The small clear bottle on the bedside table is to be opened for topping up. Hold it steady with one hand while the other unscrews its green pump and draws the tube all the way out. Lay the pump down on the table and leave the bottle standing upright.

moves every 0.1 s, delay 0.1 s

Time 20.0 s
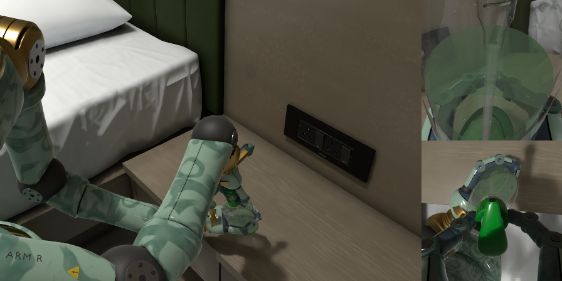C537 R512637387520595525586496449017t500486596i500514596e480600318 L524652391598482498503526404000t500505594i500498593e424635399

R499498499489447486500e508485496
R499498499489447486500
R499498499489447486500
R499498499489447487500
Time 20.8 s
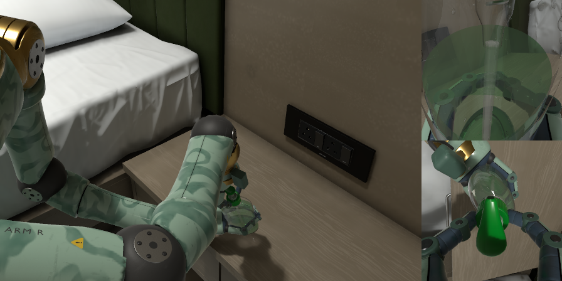C537 R512636387520595525541469586017t500486596i500514596e485589316 L524652391598482498503526404000t500505594i500498593e424635399

R499498499489447487500
R499498499491458489500
R499498499496479494500
hold
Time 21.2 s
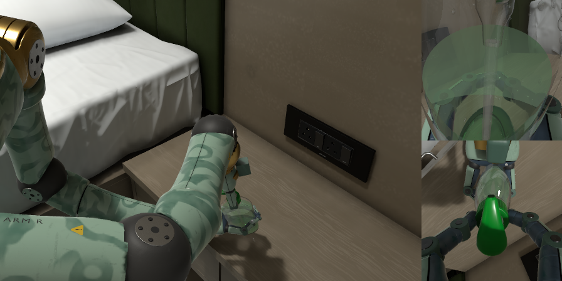C537 R512636387520595525483478596017t500486596i500514596e486587316 L524652391598482498503526404000t500505594i500498593e424635399

hold
R499498499t500523487i500468479
R499497499499500500500t500508497i500487496
Rt500499500i500501500
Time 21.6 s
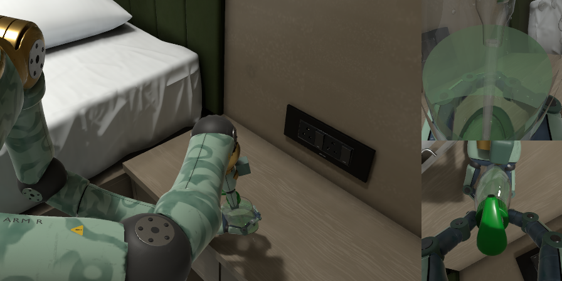C537 R512636387519595525483478596018t500486596i500515596e486586316 L524652391598482498503526404000t500505594i500498593e424635399

Rt500497500i500502500
Rt500496500i500504500
R499498499501502500500t500491500i500508500
R498494498502510502500t500493500i500507500e501497498 L500498499
